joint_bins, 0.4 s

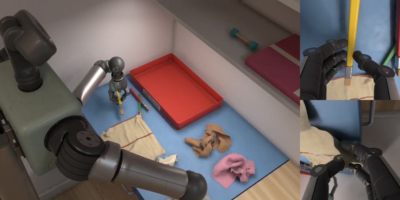R joints 59 36 -124 115 -2 -36 -46, 331 5 32, 24 53 -81, -97 14 -20, 0, tips 0 -4 142, 23 -8 143, 0 9 150, -23 -7 143. L joints 20 -6 35 82 -70 -107 -167, 515 320 54, 0 0 -100, 91 -41 0, 9, tips 0 14 145, 23 -13 146, 0 -13 147, -23 -13 147. Torso joints 870. Base. Camera -91 -763 1349, 41 55 -73, 81 -59 1

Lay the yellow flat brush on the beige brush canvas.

128 128 128 128 128 128 128 0 128 128 128 128 128 128 128 128 128 128 128 128 127 124 130 135 133 123 122 0 128 128 128 128 128 128 128 128 128 128 128 128 128 128 128 128
